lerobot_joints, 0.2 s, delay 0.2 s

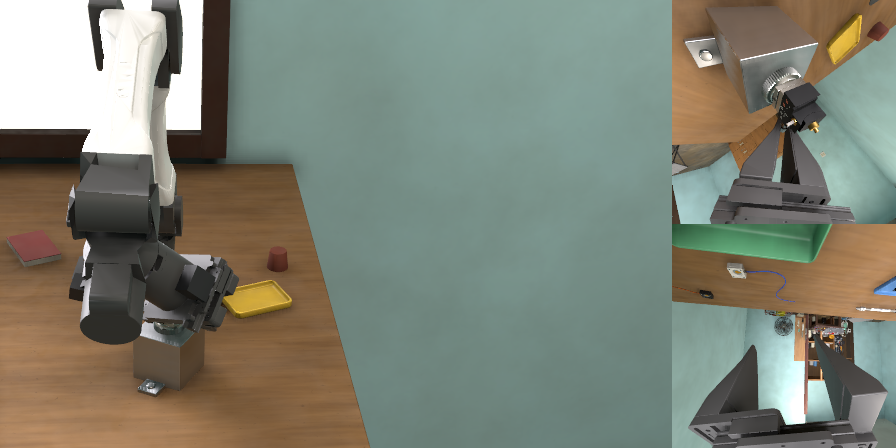R joints -15 -47 141 37 68 -33, 296 -319 140, 77 18 -61, -38 90 -20, 75. L joints -2 20 100 83 132 64, 300 393 81, -32 66 -68, -72 30 63, 8. Camera 1346 465 758, -89 5 -46, 2 100 7
{"right_j1.pos": -14.6, "right_j2.pos": -46.6, "right_j3.pos": 141.1, "right_j4.pos": 36.9, "right_j5.pos": 68.3, "right_j6.pos": -32.9, "right_grip.pos": 100, "left_j1.pos": -2.0, "left_j2.pos": 20.0, "left_j3.pos": 100.4, "left_j4.pos": 83.3, "left_j5.pos": 132.2, "left_j6.pos": 64.3, "left_grip.pos": 10}

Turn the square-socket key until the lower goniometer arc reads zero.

{"right_j1.pos": -14.6, "right_j2.pos": -46.6, "right_j3.pos": 141.1, "right_j4.pos": 36.9, "right_j5.pos": 68.3, "right_j6.pos": -32.9, "right_grip.pos": 100, "left_j1.pos": -2.0, "left_j2.pos": 20.0, "left_j3.pos": 100.4, "left_j4.pos": 83.5, "left_j5.pos": 132.2, "left_j6.pos": 64.2, "left_grip.pos": 3}
